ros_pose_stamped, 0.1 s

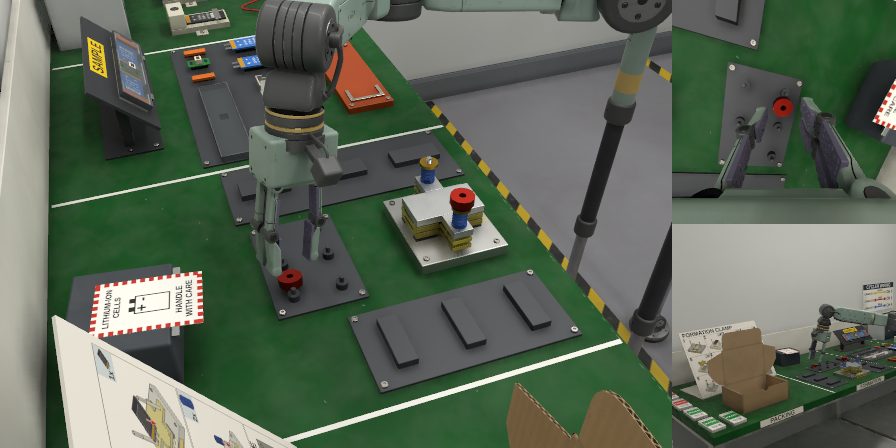R 766 359 54, 11 22 -97, 90 40 20, 42. Base. Camera 758 946 589, -6 -76 -65, -99 11 -3
pose: {position: {x: 0.7662, y: 0.3591, z: 0.0543}, orientation: {x: -0.534, y: -0.836, z: -0.127, w: 0.012}}
gripper: {position: 0.0415}
base: {forward: 0.0000, left: 0.0000, turn_left: 0.000}

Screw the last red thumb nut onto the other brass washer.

pose: {position: {x: 0.7702, y: 0.3598, z: 0.0463}, orientation: {x: -0.567, y: -0.816, z: -0.086, w: 0.072}}
base: {forward: -0.0002, left: -0.0001, turn_left: 0.000}
